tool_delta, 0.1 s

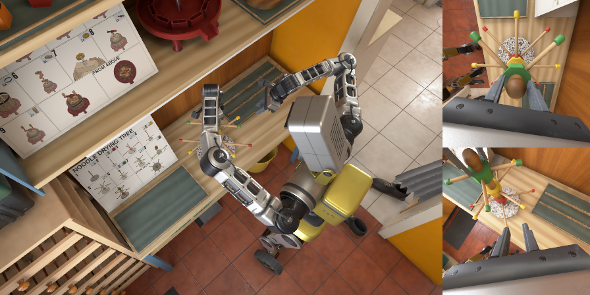R 141 1153 757, -50 86 5, 10 0 100, 26. L -58 1167 704, 0 100 0, -45 0 89, 46. Base. Camera 1471, -2 90 44, 100 2 0

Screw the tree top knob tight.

R500500500500500500500 L500500501500500495460 B500500500
